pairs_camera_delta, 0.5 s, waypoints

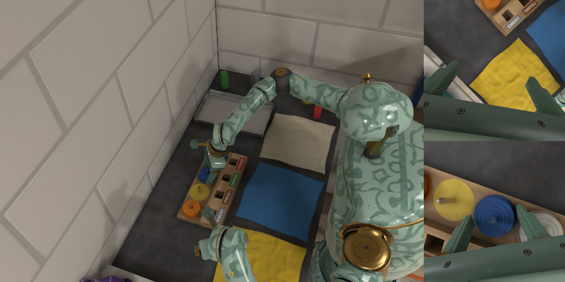R -17 116 1410, -28 67 68, -20 -74 64, 70. L 20 282 1040, -7 26 96, 97 -22 13, 110. Base. Camera 1987, -5 -64 -77

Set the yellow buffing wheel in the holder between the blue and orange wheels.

R: position x=+8 y=-50 z=-42 rotation rx=+0.0 ry=+2.1 rz=+1.5 grip=+5 | L: position x=+0 y=+0 z=+0 | base forward=+0 left=+0 turn_left=+0.0
